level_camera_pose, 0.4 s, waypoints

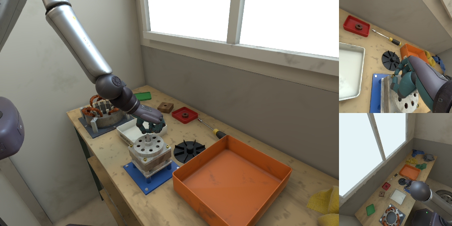R -82 422 560, 0 100 0, 98 0 19, 0, tips 18 35 106, 19 55 108, 7 45 63, -11 42 57, -22 41 52. Base. Camera 1360, -3 51 86, 100 5 0
R480605390500600500598500519000t500500500i500500500m500500500r500500500l500500500 B500500500

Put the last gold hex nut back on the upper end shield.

R480607389501600500598499520000t501504498i501497499l501500501
